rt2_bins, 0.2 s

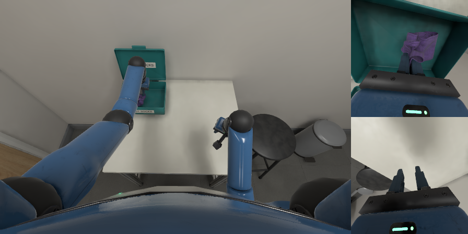R 401 -205 936, 27 1 -96, 45 88 13, 32. L 670 197 863, 0 9 -100, 3 100 9, 9. Base. Head 0 60. Camera 97 0 1599, 50 0 -87, 0 -100 0

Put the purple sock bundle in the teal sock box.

0 128 128 128 128 128 128 169 127 116 114 132 129 128 243 128 128 128 128 128
